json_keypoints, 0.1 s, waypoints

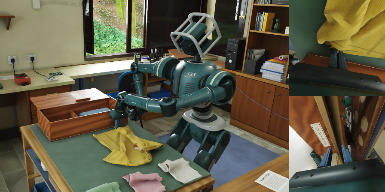R 263 -359 3, 92 38 1, 2 -1 -100, 31. L 428 -212 30, 0 -26 -96, 100 0 0, 4. Base. Camera 1235 1148 764, -56 -76 -32, -81 58 3
{"right": {"points": [152.1, -405.1, 1.8, 262.4, -358.7, 28.7, 263.2, -359.0, -22.2]}, "left": {"points": [427.4, -181.0, 145.9, 439.7, -212.4, 30.1, 415.9, -212.5, 30.0]}, "base": [0.0, 0.0, 0.000]}

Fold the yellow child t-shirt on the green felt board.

{"right": {"points": [160.4, -402.6, 1.8, 270.6, -356.0, 28.8, 271.4, -356.3, -22.1]}, "left": {"points": [423.9, -183.1, 145.6, 434.9, -215.6, 30.1, 414.0, -215.3, 30.0]}, "base": [0.2, 0.0, 0.000]}
